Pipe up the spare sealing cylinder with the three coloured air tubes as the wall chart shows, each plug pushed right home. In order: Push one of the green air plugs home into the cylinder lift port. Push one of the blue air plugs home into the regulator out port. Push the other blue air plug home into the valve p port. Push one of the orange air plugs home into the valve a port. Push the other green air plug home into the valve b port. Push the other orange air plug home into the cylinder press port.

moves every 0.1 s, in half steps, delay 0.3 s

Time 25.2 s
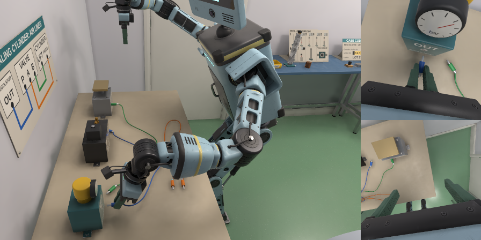C534 R434595568500600500482500598110e479566625 L458667376458591493481499598012e555624403

L487500498
L490500497499500502500
hold
hold
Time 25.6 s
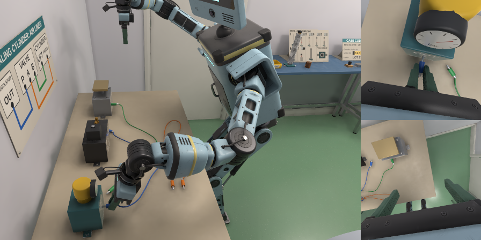C534 R434595568500600500482500598110e479566625 L454667375459591493481499598012e550625404

hold
L488500496
L479500495
L473500493
L470500494
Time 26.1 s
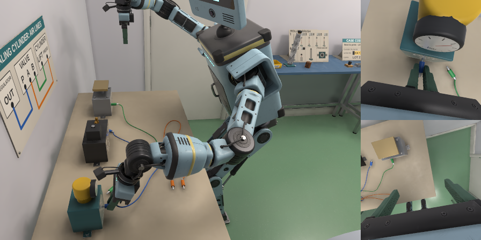C534 R434595568500600500482500598110e479566625 L454667375458591492481500598011e549625405

L475500494
hold
hold
L490500497498498506500
